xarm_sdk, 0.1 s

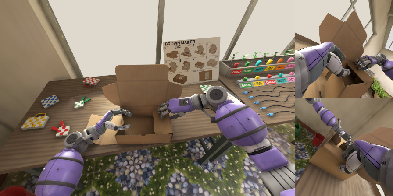R 486 -100 80, 17 32 -93, -2 94 33, 30, tips 16 29 122, 21 73 125, 4 74 124, -12 79 122. L 466 84 89, 2 -99 -16, -94 4 -35, 38, tips 17 -20 125, 21 -73 125, 4 -73 125, -13 -74 121. Base. Head -1 45. Camera 160 -2 531, 71 -1 -70, -1 -100 0
right.set_servo_cartesian([485.6, -100.2, 79.9, 160.6, 9.6, 177.6])
right.set_gripper_position(263)
right.move_thumb(16.0, 28.9, 122.2)
right.move_index(20.6, 73.4, 124.6)
right.move_middle(4.2, 73.9, 123.7)
right.move_ring(-12.1, 79.0, 121.6)
left.set_servo_cartesian([465.6, 83.6, 88.6, -114.9, -67.4, -155.8])
left.set_gripper_position(340)
left.move_thumb(16.7, -19.6, 124.6)
left.move_index(20.7, -73.1, 125.1)
left.move_middle(4.1, -72.9, 125.5)
left.move_ring(-12.9, -73.5, 121.5)
base.move(0.0, 0.0, 0.0)
head.move(-0.6, 44.9)

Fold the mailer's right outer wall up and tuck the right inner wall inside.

right.set_servo_cartesian([489.8, -99.8, 70.7, 166.1, 13.8, 177.2])
right.set_gripper_position(380)
right.move_thumb(15.0, 16.9, 125.2)
right.move_index(20.6, 75.4, 125.6)
right.move_middle(4.1, 75.9, 125.7)
right.move_ring(-12.1, 75.9, 121.6)
left.set_servo_cartesian([466.4, 84.1, 76.9, -113.6, -69.3, -156.9])
left.set_gripper_position(370)
left.move_thumb(10.6, -16.6, 124.3)
left.move_index(20.6, -73.2, 125.1)
left.move_middle(4.1, -73.0, 125.4)
left.move_ring(-16.3, -72.4, 121.5)
base.move(0.2, -0.1, 0.0)
